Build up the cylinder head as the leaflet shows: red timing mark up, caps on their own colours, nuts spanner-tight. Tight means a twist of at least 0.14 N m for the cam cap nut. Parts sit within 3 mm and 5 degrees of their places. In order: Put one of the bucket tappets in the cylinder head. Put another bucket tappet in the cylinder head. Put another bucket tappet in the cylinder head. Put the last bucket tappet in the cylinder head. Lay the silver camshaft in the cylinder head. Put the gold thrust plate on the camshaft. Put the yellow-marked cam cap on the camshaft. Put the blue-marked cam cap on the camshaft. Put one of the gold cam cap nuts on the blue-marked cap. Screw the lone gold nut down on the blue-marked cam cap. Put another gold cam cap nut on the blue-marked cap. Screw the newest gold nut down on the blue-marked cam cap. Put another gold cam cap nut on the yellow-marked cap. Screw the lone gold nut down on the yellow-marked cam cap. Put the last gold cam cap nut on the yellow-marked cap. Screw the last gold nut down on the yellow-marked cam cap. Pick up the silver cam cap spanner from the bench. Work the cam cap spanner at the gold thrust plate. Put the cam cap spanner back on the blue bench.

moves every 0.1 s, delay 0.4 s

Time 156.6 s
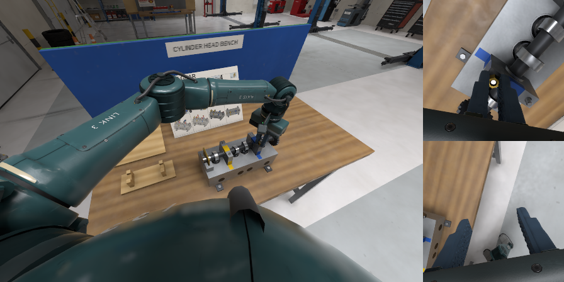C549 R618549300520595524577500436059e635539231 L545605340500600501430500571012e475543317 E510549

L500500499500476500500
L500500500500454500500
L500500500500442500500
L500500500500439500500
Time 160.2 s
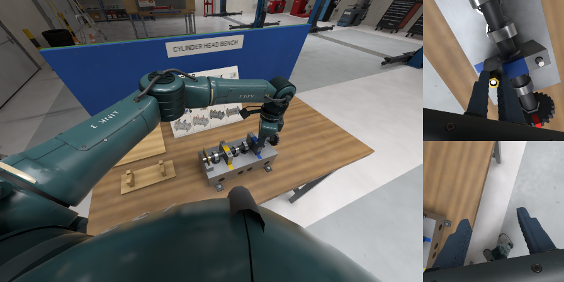C549 R618549300520595524577500436059e635539231 L545605340500600500526500596012e475542317 E510549

L500500500501560500500
L500500500501560500500
L500500500501561500500
L500500500500560500500
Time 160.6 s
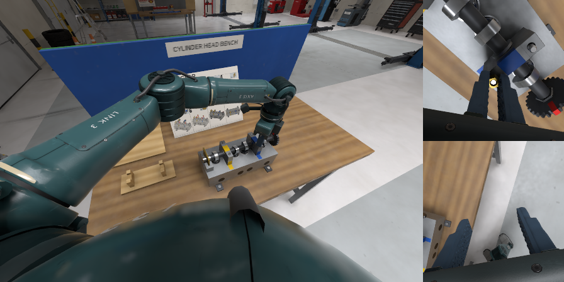C549 R618549300520595524577500436059e635539231 L545605340500600500573500568012e475542317 E510549

L500500500500560500500
L500500500501560499500
L499500500501560499500
L499500500501561500500
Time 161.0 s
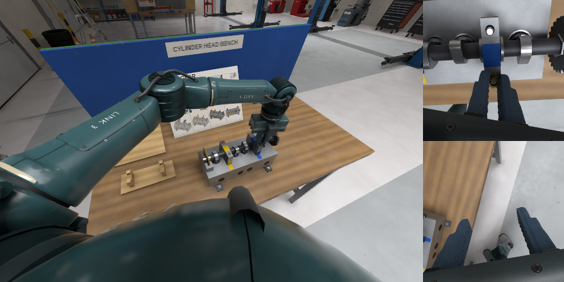C549 R618549300520595524577500436059e635539231 L545605340500600500600500498012e475542317 E510549

L499500500500561500500
L499500500500560500500
L499500500501561500500
L499500500501561500500
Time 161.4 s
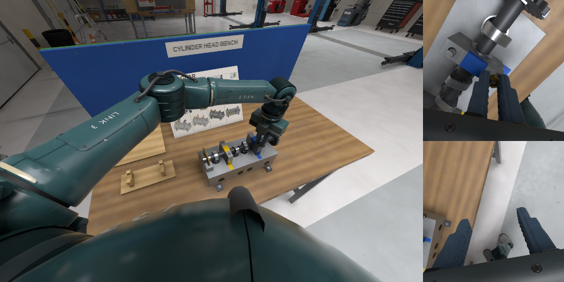C549 R618549300520595524577500436059e635539231 L545605340500600501564500423012e475542317 E510549

L499500500501561500500
L499500500501560500500
L499500500501560500500
L499500500501560500500
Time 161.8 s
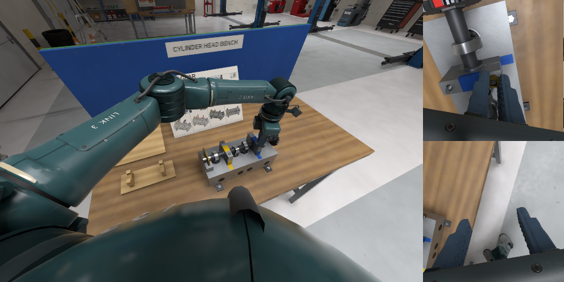C549 R618549300520595524577500436059e635539231 L545605340500600501481501402012e475542317 E510549

L499500500501561500500
L500500500501561500500
L500500500501560500500
L500500500501560500500
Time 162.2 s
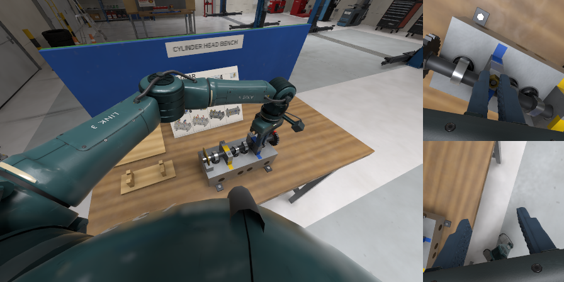C549 R618549300520595524577500436059e635539231 L545605340500600501413501451012e474543317 E510549

L500500500501557500500
L500500500500537500500
hold
hold
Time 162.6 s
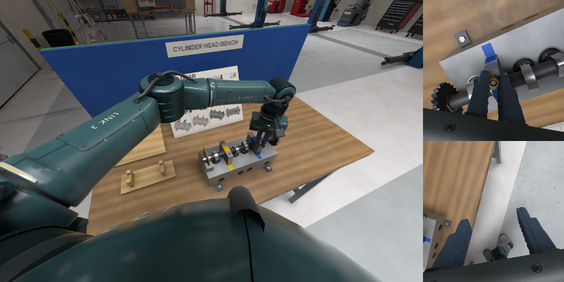C549 R618549300520595524577500436059e635539231 L545606340501600501406500535012e474543317 E510549

L500500500500500500500
L500500500500500500510
L500500500500500500509
hold
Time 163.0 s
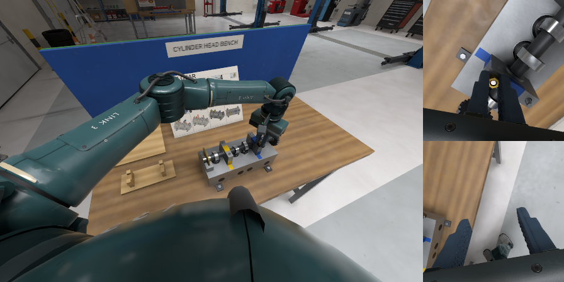C549 R618549300520595524577500436059e635539231 L545606340501600501430500571012e474543317 E510549

hold
L500500500500496500500
L500500500500476500500
L500500500500454500500
L500500501500442500500
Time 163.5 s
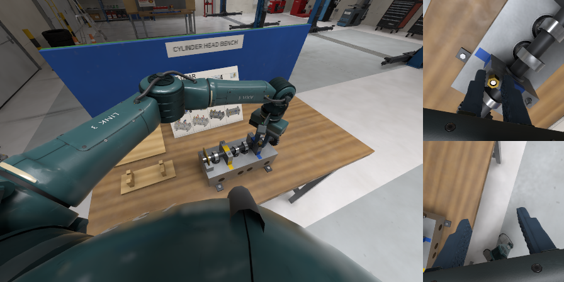C549 R618549300520595524577500436059e635539231 L545606340501600501430500571021e474543317 E510549

L500500500499440500500
L500500500499440500500
L500500500499439500500
L500500500500439500500
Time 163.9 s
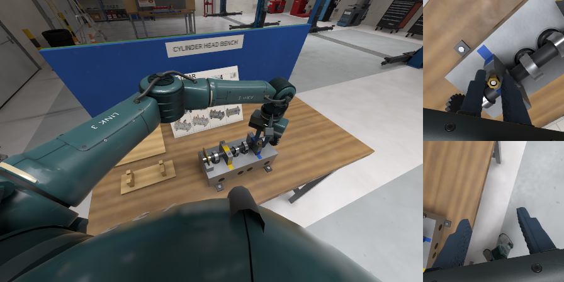C549 R618549300520595524577500436059e635539231 L545606340501600501411500545021e474543317 E510549

L500500500500439500500
L500500500499440500500
L500500500499440500500
L500500500499440500500
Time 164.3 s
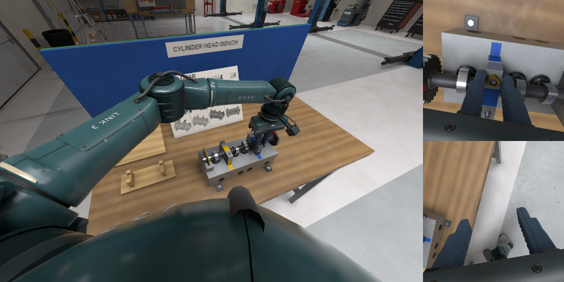C549 R618549300520595524577500436059e635539231 L545606340500600501408501460021e475543317 E510549

L500500500500439500500
L500500500500439500500
L499500500500440500500
L499500500499440500500
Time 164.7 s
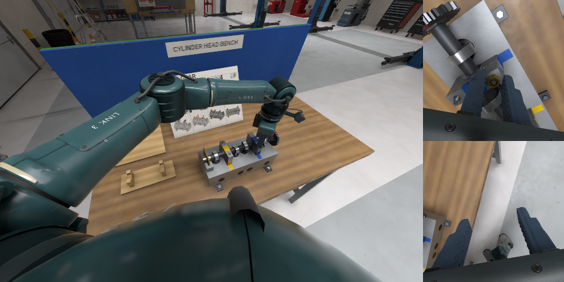C549 R618549300520595524577500436059e635539231 L545606340500600501471501404021e475543317 E510549

L500500500499440500500
L501500500499439500500
L501500500500439501500
L500500500500439501500
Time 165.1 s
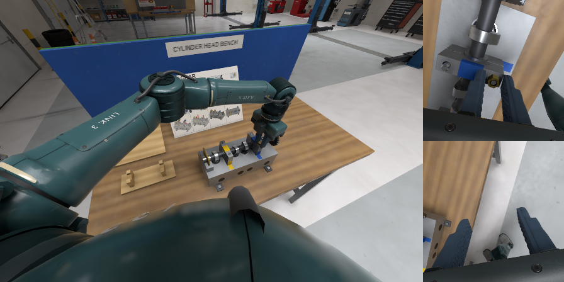C549 R618549300520595524577500436059e635539231 L545606340500600501564501423021e474542317 E510549

L500500500499440500500
L499500500499440500500
L499500500500440500500
L500500500500440500500
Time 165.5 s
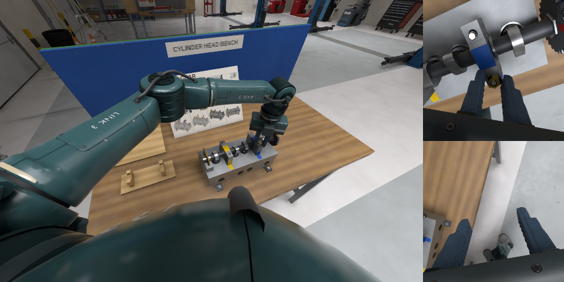C549 R618549300520595524577500436059e635539231 L546606340500600501599500489021e475542317 E510549

L500500500500443500500
L500500500499463500500
hold
L500500500500498500500
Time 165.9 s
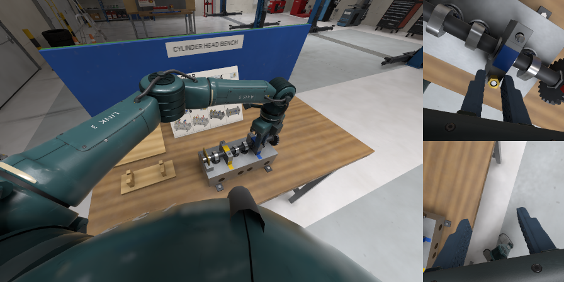C549 R618549300520595524577500436059e635539231 L545606340500600501573499569021e475542317 E510549

hold
hold
L500500500500500500479
hold
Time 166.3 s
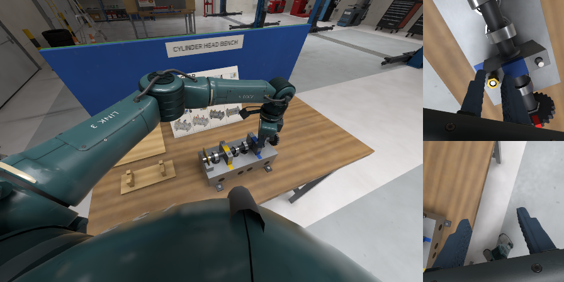C549 R618549300520595524577500436059e635539231 L545606340501600500527499596021e474542317 E510549

hold
hold
L500500500500504500500
L500500500500525500500
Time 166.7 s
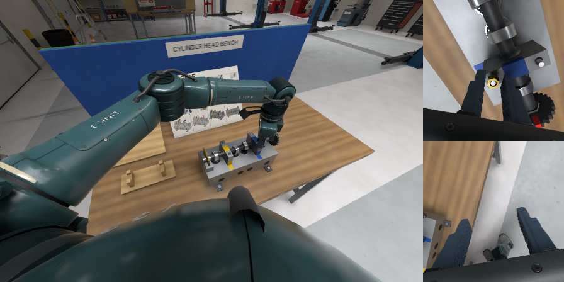C549 R618549300520595524577500436059e635539231 L545606340500600501526499596018e474542317 E510549

L500500500500547500500
L500500500500558500500
L500500500501560500500
L500500500501560500500
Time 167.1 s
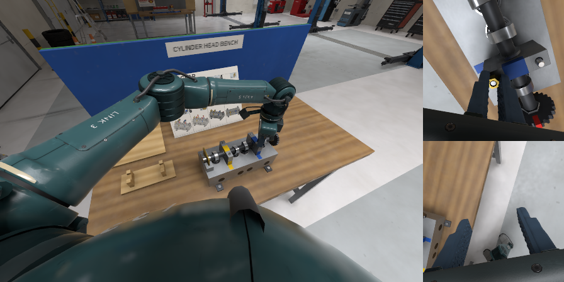C549 R618549300520595524577500436059e635539231 L545606340500600501532499595012e474542317 E510549

L500500500501560500500
L500500500500560500500
L500500499500560500500
L499500499501561500500
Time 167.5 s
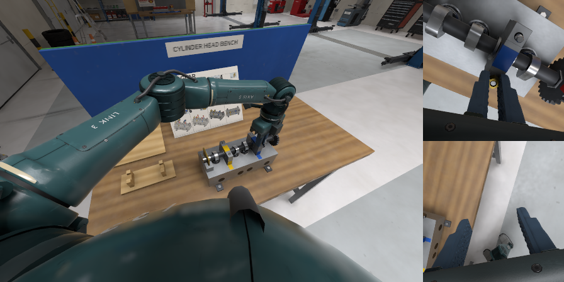C549 R618549300520595524577500436059e635539231 L545606340500600500586500551012e475542317 E510549

L499500500501561499500
L499500500500560500500
L499500500500560500500
L499500500500560500500
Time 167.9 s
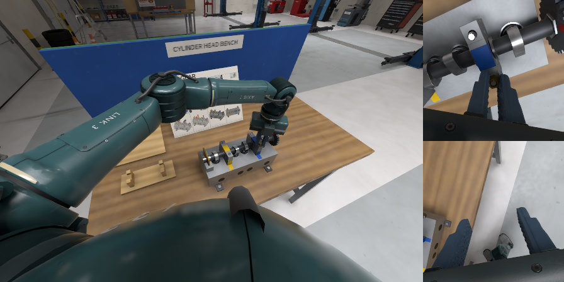C549 R618549300520595524577500436059e635539231 L545606340500600500594501467012e475542317 E510549

L499500500500561500500
L499500500501560500500
L499500500501560500500
L499500501501560500500
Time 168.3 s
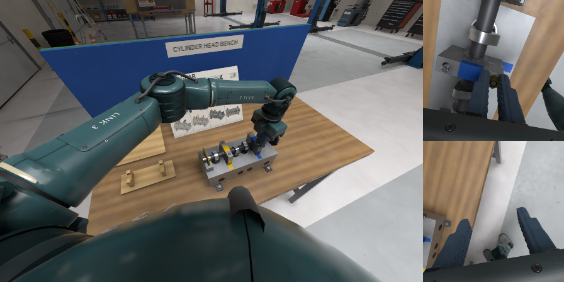C549 R618549300520595524577500436059e635539231 L546606340500600501535501406012e475543317 E510549

L499500501501561500500
L499500501501560500500
L499500501501560500500
L499500501501560500500
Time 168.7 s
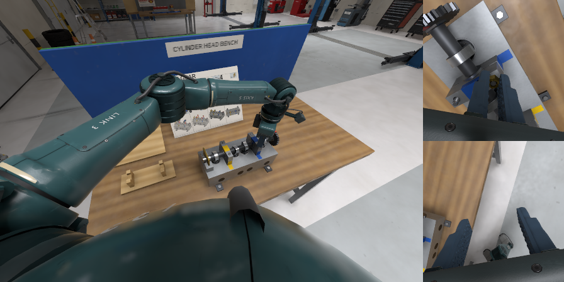C549 R618549300520595524577500436059e635539231 L546606340500600501451501413012e475543317 E510549

L499500501501561500500
L500500501501561500500
L500500501501556500500
L500500501501536500500
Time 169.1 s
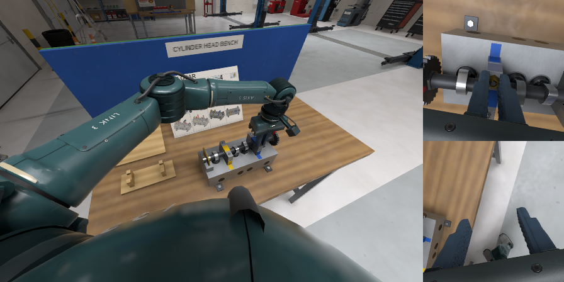C549 R618549300520595524577500436059e635539231 L545606340500600501402500481012e475543317 E510549

hold
hold
L500500501500500500500
hold
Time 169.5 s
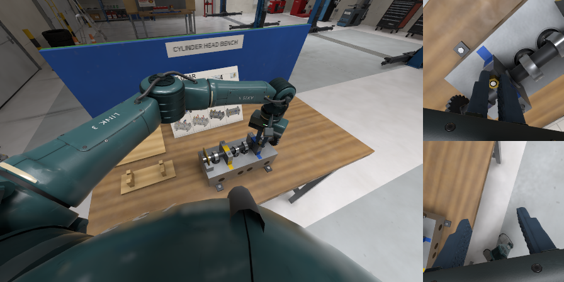C549 R618549300520595524577500436059e635539231 L545606340500600501421500562012e475543317 E510549

hold
L500500501500500500510
L500500501500500500509
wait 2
L500500499500496500500
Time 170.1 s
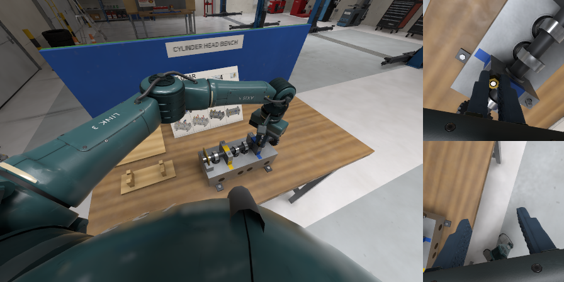C549 R618549300520595524577500436059e635539231 L545606340500600501430499572012e475543317 E510549

L500500499500475500500
L500500500500453500500
L500500500500442500500
L500500500500440500500
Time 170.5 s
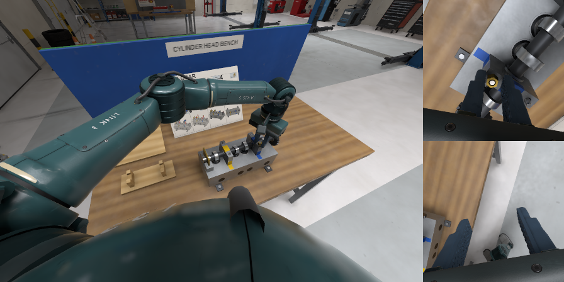C549 R618549300520595524577500436059e635539231 L545606340500600501430499572021e475543317 E510549

L501500500499440500500
L501500500499440499500
L500500500500439500500
L499500500500440500500
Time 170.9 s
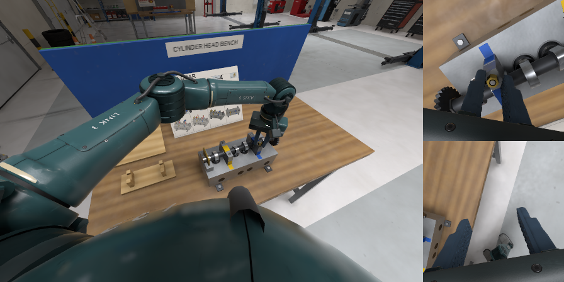C549 R618549300520595524577500436059e635539231 L545606340500600501403500524021e475543317 E510549

L500500500500439500500
L500500500500440500500
L500500500499440500500
L500500500499440500500
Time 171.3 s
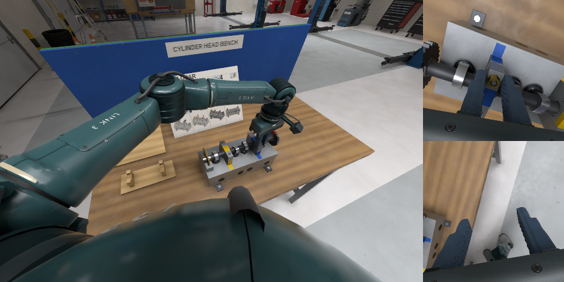C549 R618549300520595524577500436059e635539231 L545606340500600501419501441021e475543317 E510549

L500500500500440500500
L500500500500439500500
L500500500500439500500
L500500500499440500500
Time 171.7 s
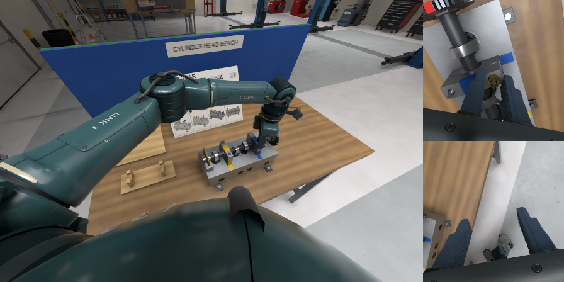C549 R618549300520595524577500436059e635539231 L545606340500600501493501400021e475543317 E510549

L500500500499440500500
L500500500500439500500
L500500500500439500500
L500500500499440500500
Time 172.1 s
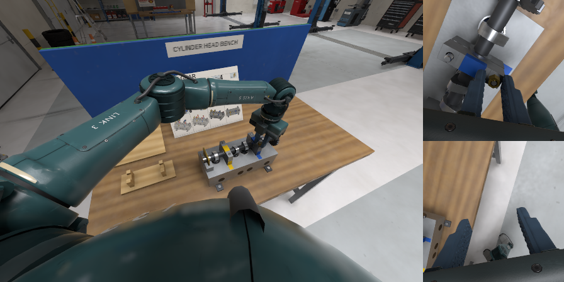C549 R618549300520595524577500436059e635539231 L545606340500600501579500439021e475543317 E510549

L500500500499440500500
L500500500499439501500
L500500500500439501500
L500500500500443500500
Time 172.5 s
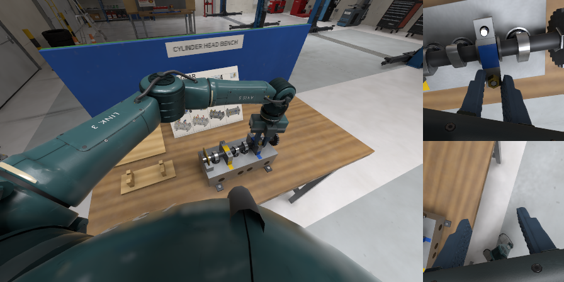C549 R618549300520595524577500436059e635539231 L545606340500600501599500510021e475542317 E510549

L500500500500464500500
hold
L500500499500498500500
hold
